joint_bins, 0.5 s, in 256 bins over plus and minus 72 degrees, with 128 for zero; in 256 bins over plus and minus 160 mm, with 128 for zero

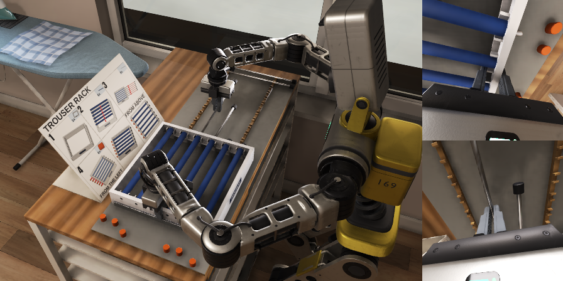R joints 89 36 -88 78 89 -91 -48, 529 -201 59, 0 1 -100, -100 0 0, 7. L joints 84 50 -82 85 86 -92 35, 503 287 48, 0 0 -100, 1 100 0, 24. Torso joints 381. Base. Camera 67 906 1063, 29 -65 -70, -92 -39 -2

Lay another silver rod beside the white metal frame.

130 102 126 118 129 129 144 0 129 128 128 128 128 127 128 1 126 128 128 128
